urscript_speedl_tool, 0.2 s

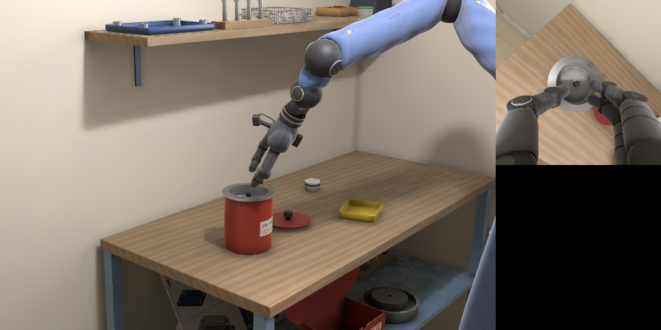R 32 499 1676, -42 86 30, 12 -28 95, 34, tips 0 -29 176, 15 27 178, -15 28 178. Base. Camera 708, 0 27 96, 100 -1 0

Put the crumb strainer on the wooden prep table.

speedl(in_tool([0.005, -0.006, 0.018, 0.00, 0.00, 0.00]), a=5)
rq_move(199)
set_thumb([0.000, 0.000, 0.000])
set_index([0.000, 0.000, 0.000])
set_middle([0.000, 0.000, 0.000])
set_base([0.000, 0.000, 0.00])
